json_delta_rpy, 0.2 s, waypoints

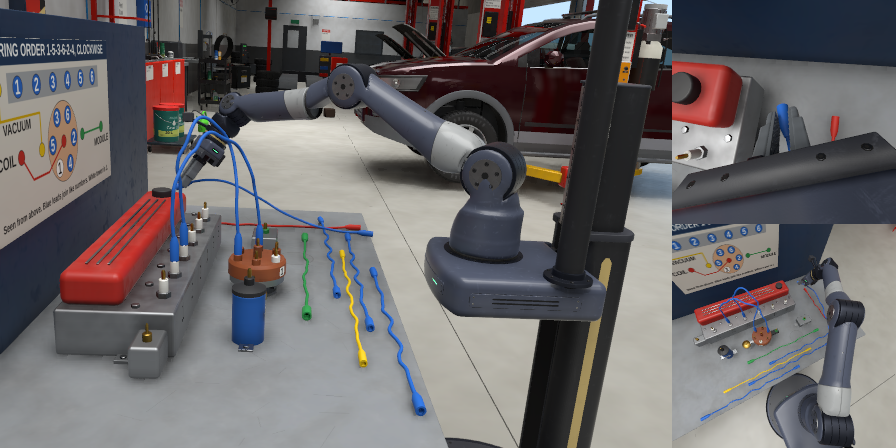R 743 -303 953, 55 23 -80, 40 -92 1, 14. Base. Camera 456 1227 1293, -6 -96 -27, -100 5 6

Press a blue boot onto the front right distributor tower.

{"arm": {"position": {"x": -83.1, "y": 59.7, "z": 48.9}, "rotation": {"roll": -5.4, "pitch": 13.5, "yaw": 18.6}, "grip": 0.00}, "base": {"forward": 0.4, "left": 0.3, "turn_left": 0.0}}
